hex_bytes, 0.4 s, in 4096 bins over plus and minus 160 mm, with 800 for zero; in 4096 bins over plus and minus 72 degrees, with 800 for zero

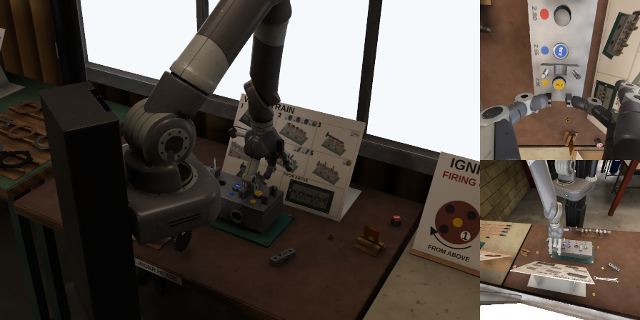R 64 927 1457, 2 100 2, 52 -3 85, 39, tips 0 -32 158, 30 106 171, 0 29 160, -30 106 171. Base. Camera 1078, 0 51 86, 100 0 0

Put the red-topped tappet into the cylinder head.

3E67B56DD800800800B6280080080080087A7A180080080080087A7A1800800800
